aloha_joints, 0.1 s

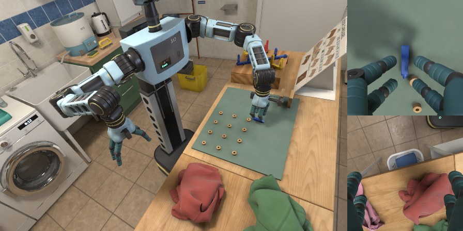R joints -52 84 69 114 -86 107 110, 361 -441 258, 0 0 -100, 0 100 0, 112, tips 19 -66 131, 19 66 131, -19 66 131, -19 -66 131. L joints 78 29 -92 76 -99 79 -35, 541 142 56, 0 0 -100, 14 -99 0, 22, tips 19 19 131, 19 -19 131, -19 -19 131, -19 19 131. Torso joints 726. Base. Camera 840 -543 776, -62 40 -68, 68 71 -19
[1.355, 0.505, -1.614, 1.319, -1.723, 1.380, -0.602, 0.20, 0.019, 0.019, 0.131, 0.019, -0.019, 0.131, -0.019, -0.019, 0.131, -0.019, 0.019, 0.131, -0.900, 1.474, 1.210, 1.990, -1.500, 1.874, 1.915, 1.00, 0.019, -0.066, 0.131, 0.019, 0.066, 0.131, -0.019, 0.066, 0.131, -0.019, -0.066, 0.131, 0.726, 0.000, 0.000, 0.000]

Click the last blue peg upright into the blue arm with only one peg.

[1.312, 0.484, -1.631, 1.276, -1.746, 1.331, -0.614, 0.19, 0.019, 0.019, 0.131, 0.019, -0.019, 0.131, -0.019, -0.019, 0.130, -0.019, 0.019, 0.131, -0.901, 1.473, 1.209, 1.990, -1.500, 1.874, 1.914, 1.00, 0.019, -0.066, 0.131, 0.019, 0.066, 0.131, -0.019, 0.066, 0.131, -0.019, -0.066, 0.131, 0.726, 0.000, 0.000, 0.000]
